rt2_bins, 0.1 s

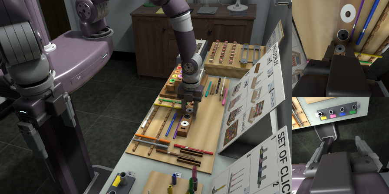R 251 -342 1094, 0 0 -100, 0 -100 0, 94. L 458 157 834, -1 1 -100, -100 1 1, 36. Base. Camera 612 -634 1459, -33 76 -56, 93 35 -8

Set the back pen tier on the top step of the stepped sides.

0 128 128 128 128 128 128 0 128 127 142 128 128 128 184 128 128 128
